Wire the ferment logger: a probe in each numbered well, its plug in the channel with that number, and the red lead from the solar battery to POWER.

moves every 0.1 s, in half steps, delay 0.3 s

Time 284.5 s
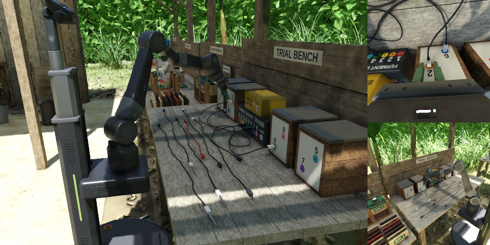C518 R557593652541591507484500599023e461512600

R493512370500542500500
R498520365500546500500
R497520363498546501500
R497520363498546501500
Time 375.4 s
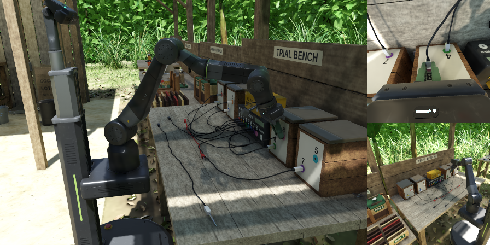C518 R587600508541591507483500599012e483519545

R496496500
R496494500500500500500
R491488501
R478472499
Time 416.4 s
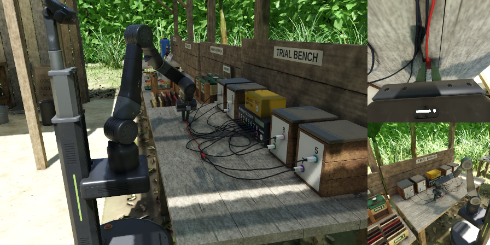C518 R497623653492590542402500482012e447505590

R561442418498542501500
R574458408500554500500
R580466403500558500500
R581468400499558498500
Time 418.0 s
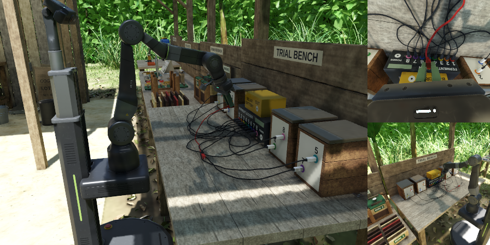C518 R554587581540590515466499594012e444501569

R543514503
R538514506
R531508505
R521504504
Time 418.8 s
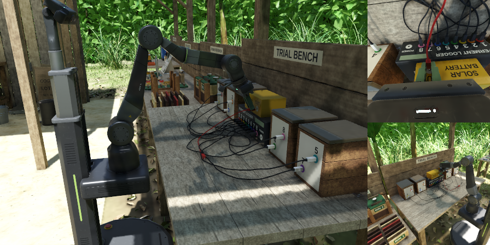C518 R575590574543590507484500599012e462506571

hold
R507500500
R510500501
R514500501
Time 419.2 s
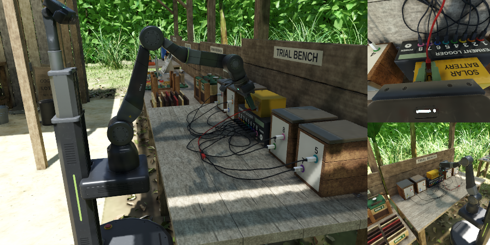C518 R576589575542590507484500599012e464507571

R517500502500500496500
R520500502
R523500503500500493500
R524500502
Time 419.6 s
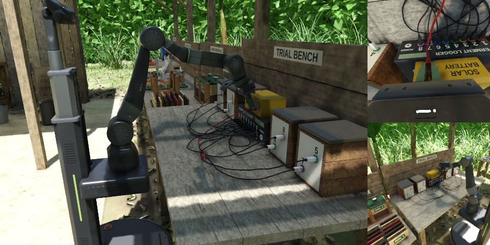C518 R576589575541591507484500599012e464507572

R520500502
hold
R514500501501500495500
R509500499
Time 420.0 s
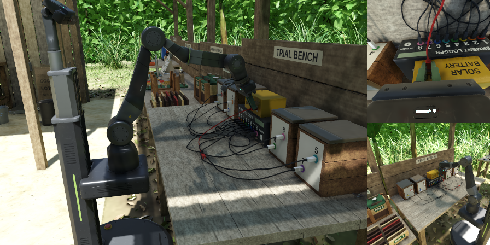C518 R577589575542591507484500599012e466508572

R504500500501500497500
R499500498499500498500
R497500499
hold
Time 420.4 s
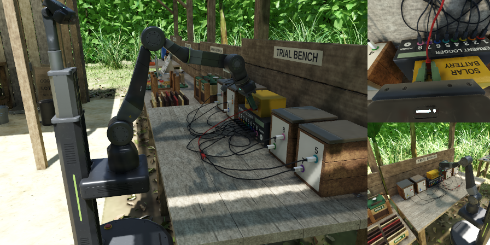C518 R577589575542590507484500599012e465507572

R497500499500500500500
hold
hold
R497500499500500500511
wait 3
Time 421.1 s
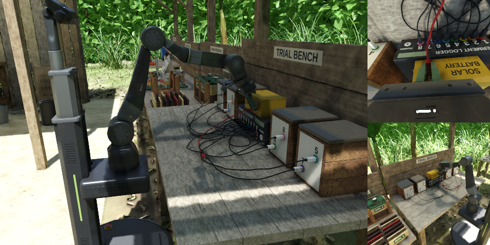C518 R577589575543590507484500599012e465507572

hold
hold
R495492499
R489486497
R479472496
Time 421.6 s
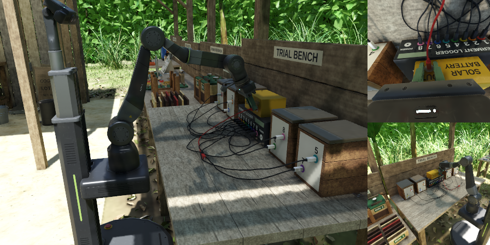C518 R577590575542590507484500599023e464507572

R469456495
R451452484500510500500
R431464469500526500500
R422488453500540500500
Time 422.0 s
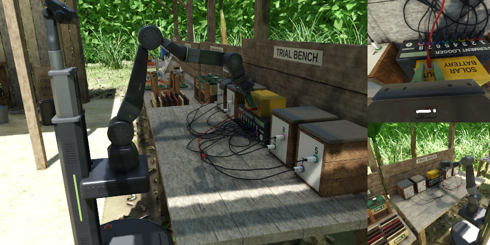C518 R574586574542590507484500599023e462506571

R426516444501552502500
R433536440501558502500
R433540440498560501500
R430540439498560501500
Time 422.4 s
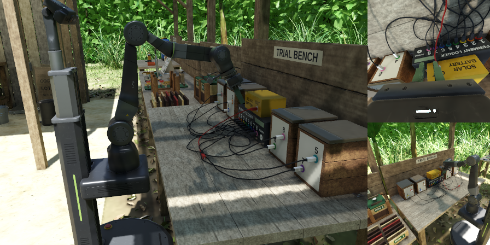C518 R560580566543590498506500600023e448501569

R430540439500560500500
R430540439500560500500
R429540442501562502500
R429540442501562502500
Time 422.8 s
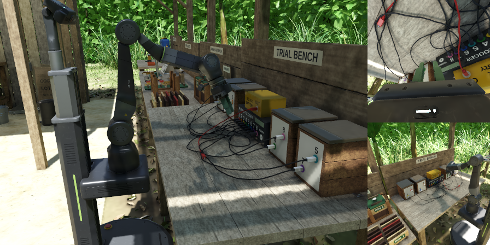C518 R547588555538590481544500590023e440500567

R429540442500560500500
R428542445500558500500
R429542446500556500500
R441546454500550500500
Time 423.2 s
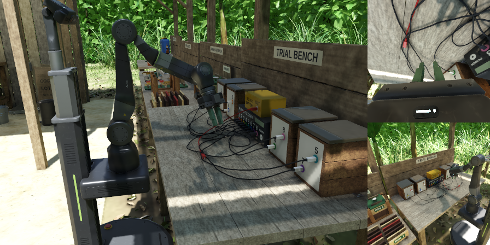C518 R530598540524591465583500556023e437499566

R455550466498538501500
R472546479499522503500
R486534492501510502500
R496518498
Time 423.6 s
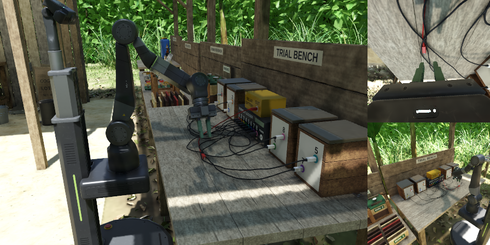C518 R516608529509591459598499520023e438500565

hold
hold
hold
hold
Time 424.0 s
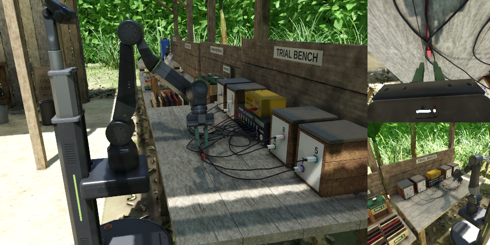C518 R514614527505591458599500513023e444500564

R500504500499500498495
R502510499499502498500
R504520500500502500500
R504528500500502500500
R502530499500502500500
R502526499
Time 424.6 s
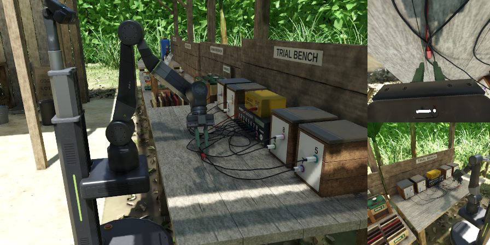C518 R514616527506591458599500513022e445501564

R500524500
R498522501
R498516501
R500512500
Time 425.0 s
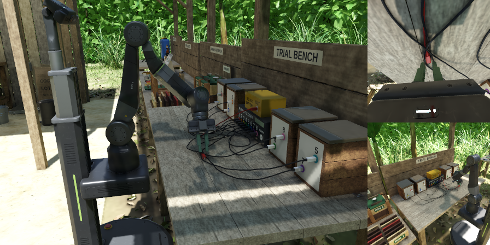C518 R515621526505591458599500511018e451502564

hold
hold
R500500500500500500482
hold
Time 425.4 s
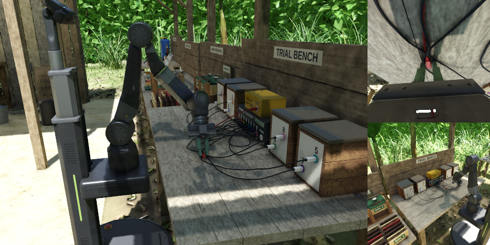C518 R515626526505591458599500511018e454503564

hold
hold
hold
R498500501
hold
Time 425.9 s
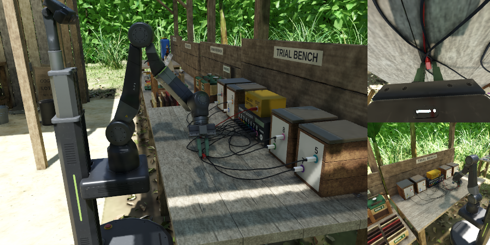C518 R515626526505591458599500511015e455503564

hold
R499492498496500500500
R501480495490498499500
R504464491485494497500
R507448489477486497500
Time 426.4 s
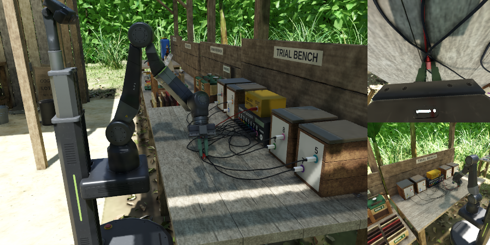C518 R515626526505590458599500511012e454503564

R519436489474476495500
R532428495474464492500
R540432502480456493500
R543440507485454495500
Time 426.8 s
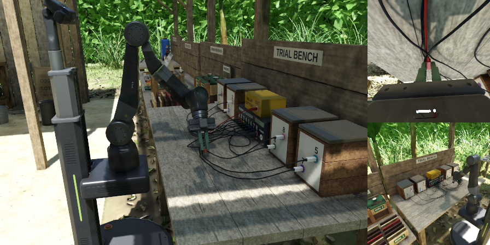C518 R517617524510584446598500519012e450502565

R539450507490460494500
R532460507492470493500
R521474504494480497500
R513486502496486498500
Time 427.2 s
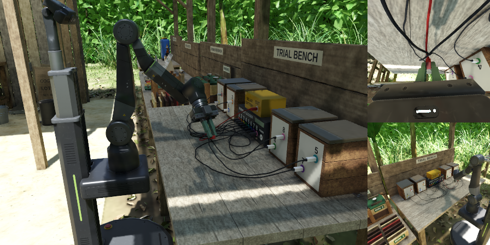C518 R526603525532575442587500549012e440500565

R505492501
hold
hold
hold
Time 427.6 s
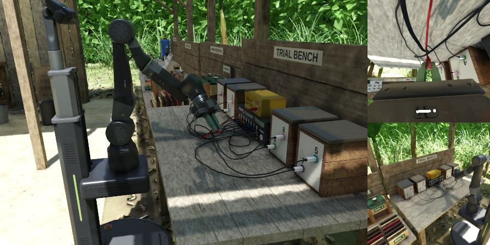C518 R530598526542572445579500561012e435499564

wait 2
R506502506501496502500
R513504511504488502500
R523510519505478504500
R531514526506466506500
R544518537509454508500
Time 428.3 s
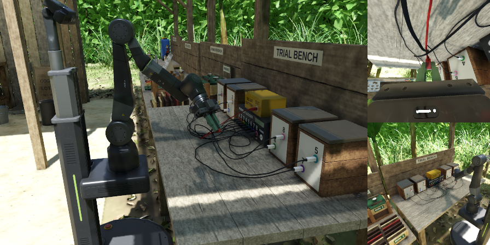C518 R530598526543572446579500562012e435499564

R551520544512448512500
R552522546508446514500
R550522545506446515500
R550522545505444516500
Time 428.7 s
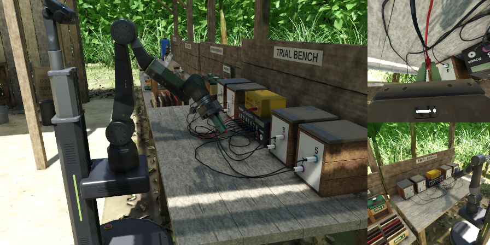C518 R539602533551578464557500582012e437499564

R552524546503442517500
R554526545503446517500
R555526542501452518500
R555526535500462516500
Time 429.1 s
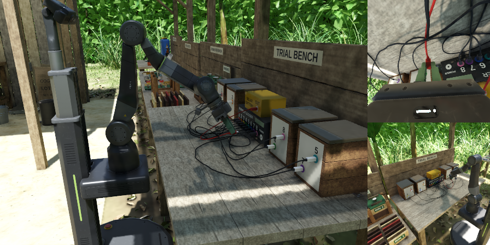C518 R550607543552585490520500598012e446501564

R552524525500474512500
R544520516499486510500
R538516510498496508500
R537514508499500505500
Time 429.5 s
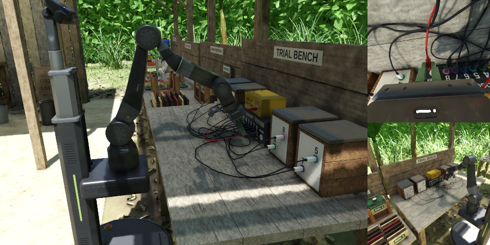C518 R562613551541591505487500599012e462506564

R538514506499500505500
R533510504
R524506505499500503500
R516500504
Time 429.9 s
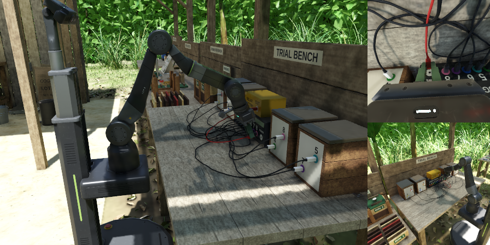C518 R572617554535593506484500599012e473511565

R515498503
R508498502
hold
hold
